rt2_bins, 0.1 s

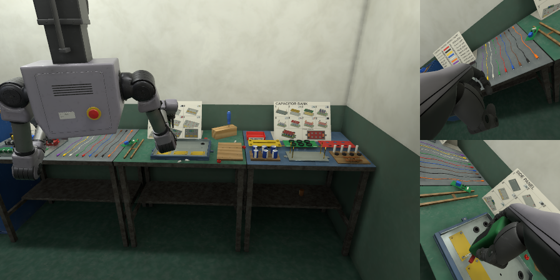R 566 -322 970, 1 1 -100, 98 19 1, 35, tips 21 21 125, 23 72 126, 5 70 125, -12 65 121, -32 65 109. L 460 310 1007, 0 0 -100, -100 0 0, 9, tips 15 -30 108, 22 -63 110, 5 -44 74, -11 -40 66, -27 -38 59. Base. Camera -1051 -267 1599, 90 -19 -40, -21 -98 -1

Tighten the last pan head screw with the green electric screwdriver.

0 130 132 131 128 128 123 203 128 128 128 128 128 128 128 128 128 128 128 128 128 128 128 128 128 128 128 128 128 232 128 128 128 128 128 128 128 128 128 128 128 128 128 128 128 128 128 128
